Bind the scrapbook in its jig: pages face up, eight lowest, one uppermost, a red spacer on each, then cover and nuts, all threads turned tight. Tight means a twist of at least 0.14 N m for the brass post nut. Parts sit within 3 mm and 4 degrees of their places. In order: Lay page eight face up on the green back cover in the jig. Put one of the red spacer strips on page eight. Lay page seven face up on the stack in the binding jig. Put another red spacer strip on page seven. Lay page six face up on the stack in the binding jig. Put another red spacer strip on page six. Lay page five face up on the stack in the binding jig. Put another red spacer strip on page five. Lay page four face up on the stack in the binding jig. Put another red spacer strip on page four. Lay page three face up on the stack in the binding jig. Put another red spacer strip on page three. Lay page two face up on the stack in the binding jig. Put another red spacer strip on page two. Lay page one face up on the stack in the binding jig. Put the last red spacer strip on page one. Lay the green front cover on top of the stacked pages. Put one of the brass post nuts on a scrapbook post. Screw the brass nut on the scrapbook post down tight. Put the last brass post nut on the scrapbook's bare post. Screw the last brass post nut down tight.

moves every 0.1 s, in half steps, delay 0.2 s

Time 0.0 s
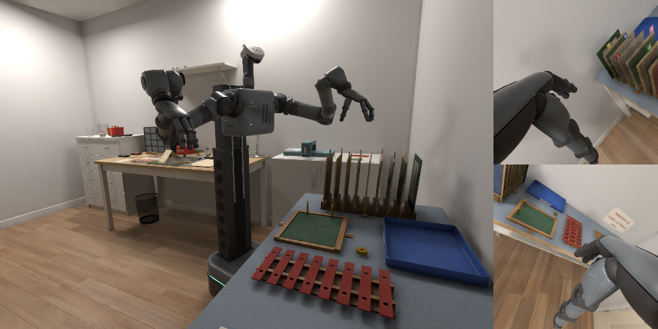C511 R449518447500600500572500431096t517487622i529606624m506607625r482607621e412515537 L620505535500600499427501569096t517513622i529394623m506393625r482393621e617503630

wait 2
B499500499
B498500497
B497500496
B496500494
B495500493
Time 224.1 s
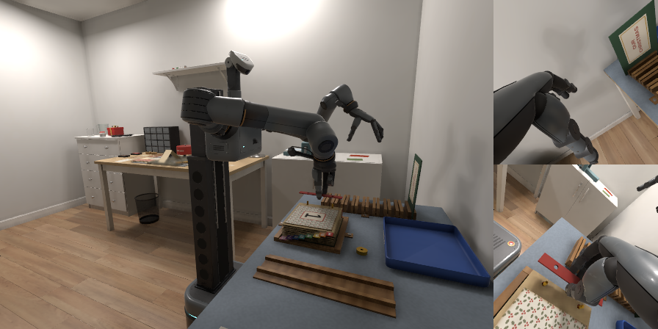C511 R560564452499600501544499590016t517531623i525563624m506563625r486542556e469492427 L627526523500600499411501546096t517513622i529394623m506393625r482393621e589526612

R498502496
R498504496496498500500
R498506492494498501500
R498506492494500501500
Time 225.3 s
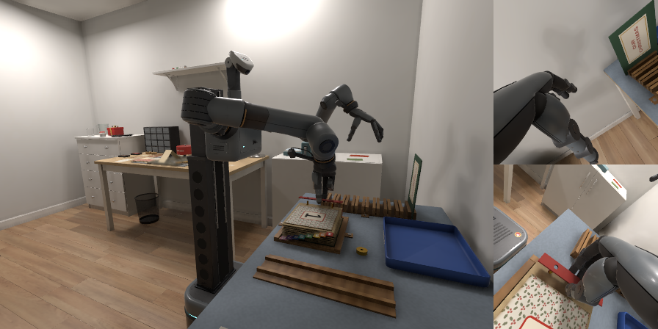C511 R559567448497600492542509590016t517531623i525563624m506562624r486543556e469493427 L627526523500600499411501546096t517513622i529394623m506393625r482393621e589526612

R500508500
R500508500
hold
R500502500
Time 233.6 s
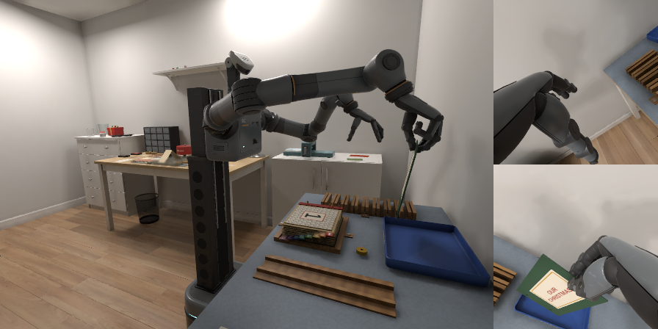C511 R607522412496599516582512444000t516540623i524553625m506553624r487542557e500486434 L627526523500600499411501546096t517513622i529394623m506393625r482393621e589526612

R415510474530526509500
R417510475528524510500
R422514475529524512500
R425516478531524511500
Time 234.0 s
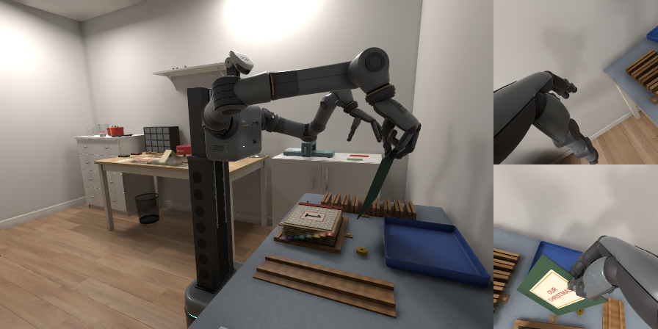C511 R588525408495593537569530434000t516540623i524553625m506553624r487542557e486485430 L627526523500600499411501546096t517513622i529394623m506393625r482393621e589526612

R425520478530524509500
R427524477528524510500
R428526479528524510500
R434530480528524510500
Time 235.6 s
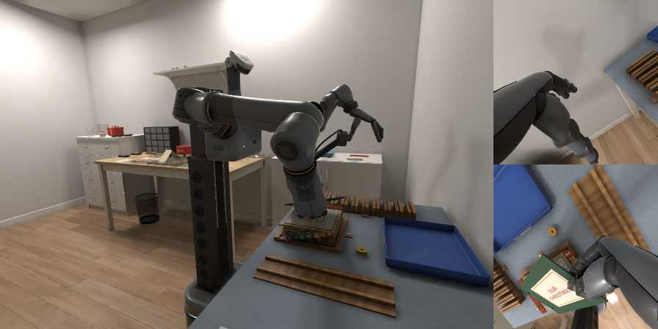C511 R539553396529534589506593463000t516540623i524553625m506553624r487542557e464493428 L627526523500600499411501546096t517513622i529394623m506393625r482393621e589526612

R479536495524522508500
R486526498519516506500
R491516500512510505500
R496506500505506502500
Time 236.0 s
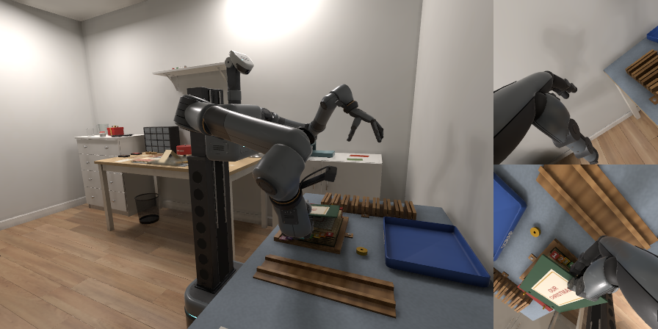C511 R535561395541520589497598480000t516540623i524553625m506553624r487542557e465498427 L627526523500600499411501546096t517513622i529394623m506393625r482393621e589526612

hold
R500500500
hold
R501498502
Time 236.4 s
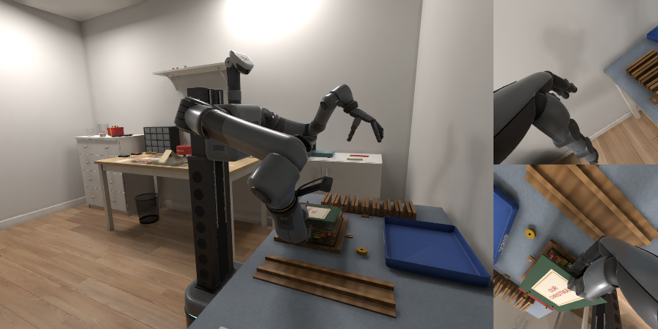C511 R534562394543518588495598482000t516540623i524553625m506553624r487542557e465498427 L627526523500600499411501546096t517513622i529394623m506393625r482393621e589526612

R504492516501500502500
R509488531503502501500
R513486543503502501500
R516490548503502501500
R518498543
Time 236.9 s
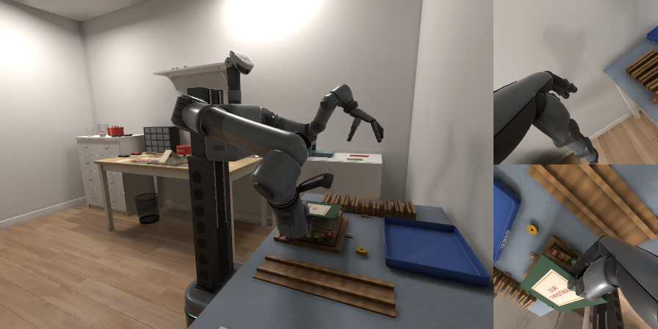C511 R536560399544518588495598483000t517540623i524553625m506553624r487542557e463497427 L627526523500600499411501546096t517513622i529394623m506393625r482393621e589526612

R515506533
R508508520
R504508512
hold
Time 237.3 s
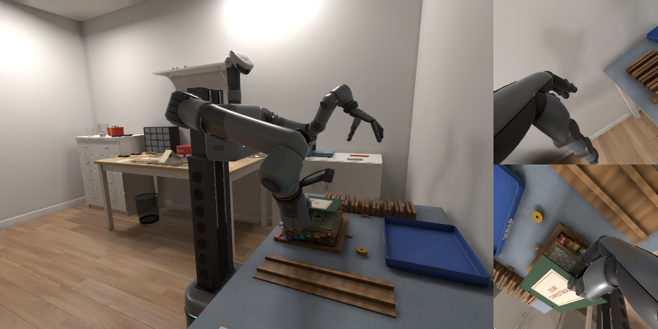C511 R539560407544517588494598484000t517540623i524553625m506553624r487542557e458494428 L627526523500600499411501546096t517513622i529394623m506393625r482393621e589526612

hold
R500500500
hold
hold
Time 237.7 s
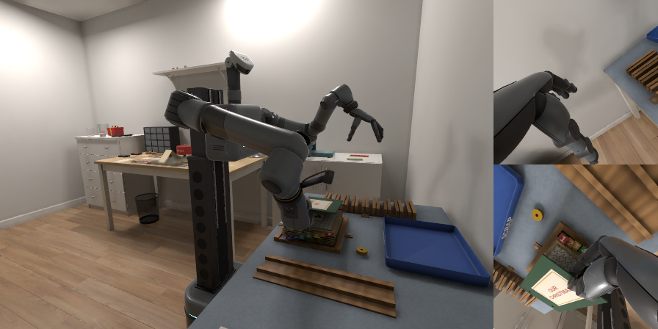C511 R540561408544517588494599484000t516540623i524553625m506553624r487542557e458494428 L627526523500600499411501546096t517513622i529394623m506393625r482393621e589526612

R500504500
R500508500
R497512499500502500500
R497514499
R500512500498500501500e507494501
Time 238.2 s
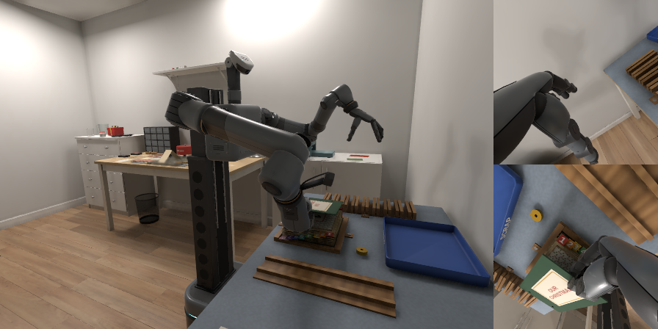C511 R540563408545517588494598484000t516540623i524553625m506553624r487542557e459494428 L627526523500600499411501546096t517513622i529394623m506393625r482393621e589526612

R501508502496500502500e504494500
R501498502495500503500
R499492503493500504500t506529485i499482491m500487493r500501499
R501488502494500501500
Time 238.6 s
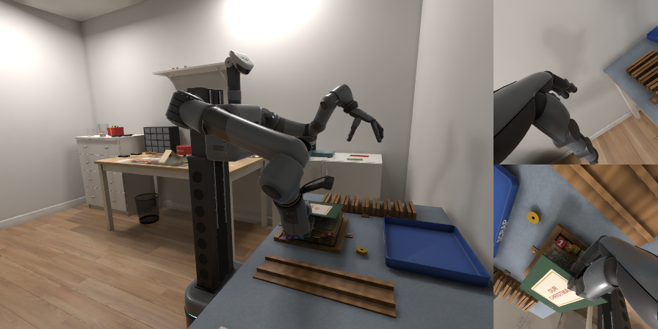C511 R540565408545519587493598482000t517540623i524553625m506553624r487542557e459494428 L627527523500600499411501546096t517513622i529394623m506393625r482393621e589526612

R501490502496500502500
hold
hold
hold
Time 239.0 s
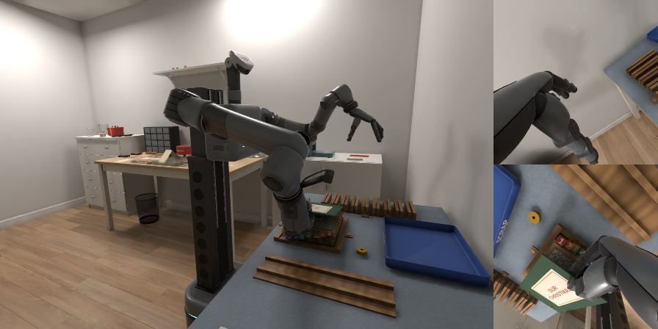C511 R540563408544523587491597478000t517540623i524553624m506553624r486543556e458492429 L627526523500600499411501546096t517513622i529394623m506393625r482393621e589526612

hold
R501498502490500503500t502515494i499491496m500493497
R502496504480500508500t500501500i500499500m500499500
R501496506473500514500t500499500i500501500m500501500
R502498508470500516500
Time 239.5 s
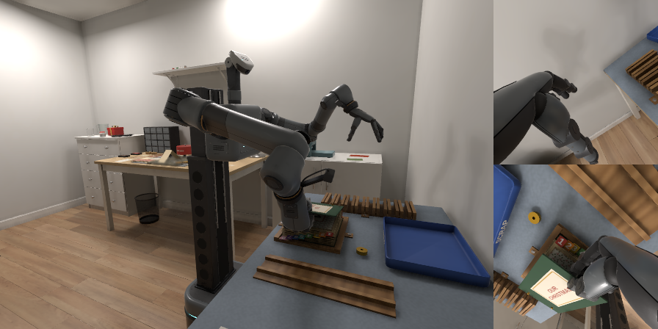C511 R540563408544528585489596474000t517539623i524553624m506553624r486543556e456491429 L627526523500600499411501546096t517513622i529394623m506393625r482393621e589526612

R504500507467500515500
R504504507467500515500
R501504506467500515500t500494500i501508500m500506500r500499502
R499504503467500515500t500495500i501506499m500505499r500498504
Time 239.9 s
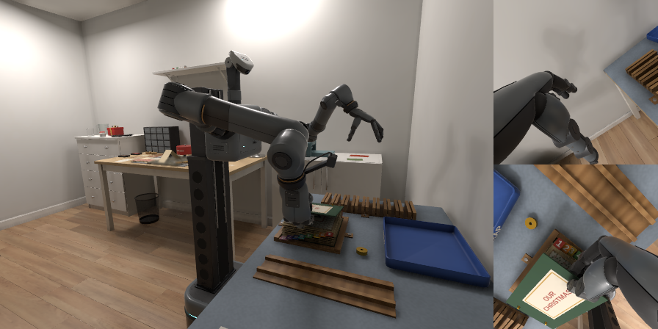C511 R540563409540551576479586453001t517537623i524555625m506555624r486543556e453487431 L627526523500600499411501546096t517513622i529394623m506393625r482393621e589526612

R497502495467500515500t500490500i501510499m500511499r500499505
R494500483469500514500t500491501i501509500m500511500r500499505
R490496476471500513500t500494501i501506501m500507501r500499505
R492492472471498513500r500499505
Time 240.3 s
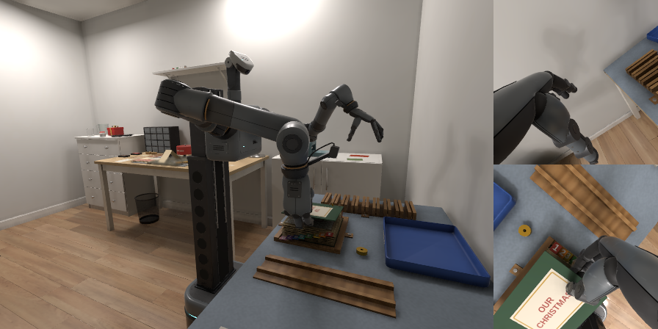C511 R540565408533570563471572436014t517532623i525562624m506561624r487541560e451486431 L627526523500600499411501546096t517513622i529394623m506393625r482393621e589526612

R505480475470494511500t500496500i500504500m500503500
R523470479470488507500m500503500
R542472485471482504500r500500501
R554480490471476504500
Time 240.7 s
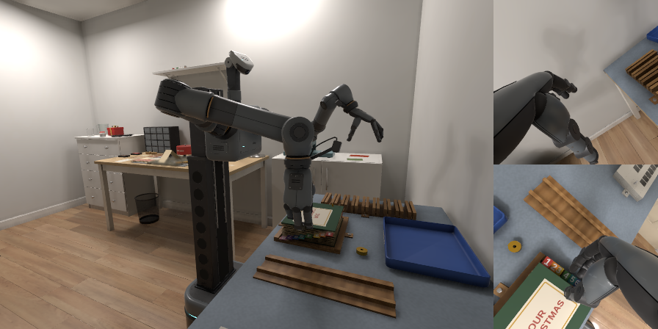C511 R539562402524586545467550420029t517524624i526570625m506570624r487540566e452486431 L627526523500600499411501546096t517513622i529394623m506393625r482393621e589526612

R560490489471474504500
R560496489472474503500e545510490
R559500492473474505500
R559500492473474505500
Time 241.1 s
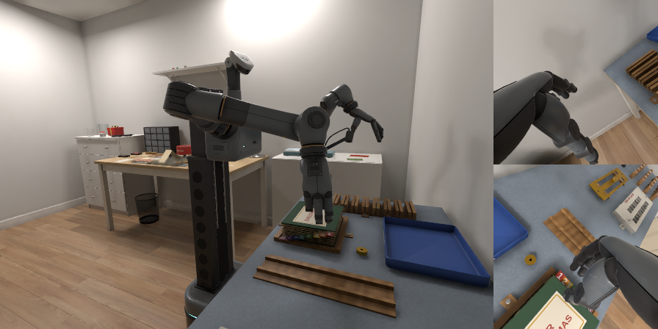C511 R549559399516594530479533408033t517523624i526571624m506571624r487540567e459488429 L627526523500600499411501546096t517513622i529394623m506393625r482393621e589526612

R557508493474474507500
R554520492477476507500
R546542494479480507500
R537560494482482505500
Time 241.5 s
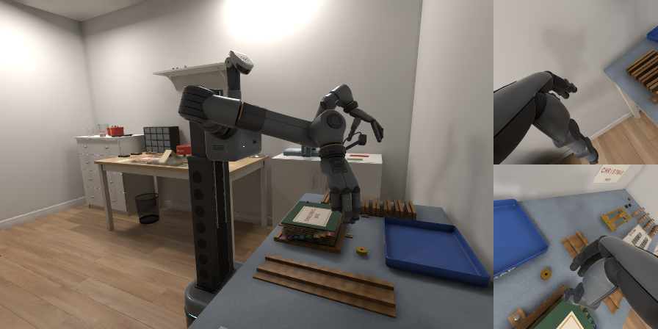C511 R562560396505599512499512401033t517522624i526572624m506571624r487540567e472493427 L627526523500600499411501546096t517513622i529394623m506393625r482393621e589526612

R527556495488486504500
R516540496494492501500
R506522499
hold
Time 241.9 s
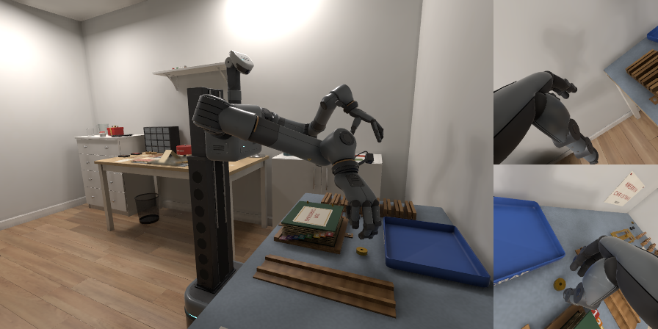C511 R570570394500600501511501401033t517522624i526572624m506571624r487540567e479499427 L627527523500600499411501546096t517513622i529394623m506393625r482393621e589526612

R498498501498500501500
hold
R500500500500500500500
hold
